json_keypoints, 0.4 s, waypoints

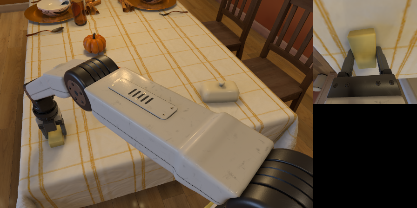R 712 98 20, 0 0 -100, -35 -94 0, 44. Camera 107 182 658, 55 -47 -69, -63 -77 2
{"arm": {"points": [711.9, 97.5, 139.7, 722.8, 127.6, 19.7, 700.7, 67.7, 19.7]}}

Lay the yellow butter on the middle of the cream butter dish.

{"arm": {"points": [706.0, 82.6, 179.3, 717.8, 111.2, 59.3, 693.3, 54.2, 59.3]}}
